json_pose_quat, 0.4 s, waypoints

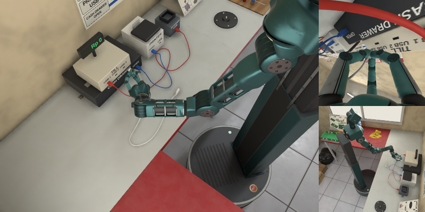R 491 -352 911, 18 -98 0, 49 9 87, 3, tips 0 -12 152, 4 2 150, -11 6 152. Base. Camera 514 425 1918, -9 -49 -87, -97 24 -3
{"arm": {"position": [0.491, -0.352, 0.911], "rotation": [0.697, 0.663, 0.245, -0.120], "gripper": 0.003, "thumb": [0.000, -0.012, 0.152], "index": [0.004, 0.002, 0.150], "middle": [-0.011, 0.006, 0.152]}, "base": [0.000, 0.000, 0.000]}

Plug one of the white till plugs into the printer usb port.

{"arm": {"position": [0.500, -0.358, 0.911], "rotation": [0.690, 0.664, 0.263, -0.114], "gripper": 0.000, "thumb": [0.000, -0.002, 0.147], "index": [-0.007, -0.004, 0.143], "middle": [0.003, -0.002, 0.144]}, "base": [-0.001, 0.000, 0.001]}
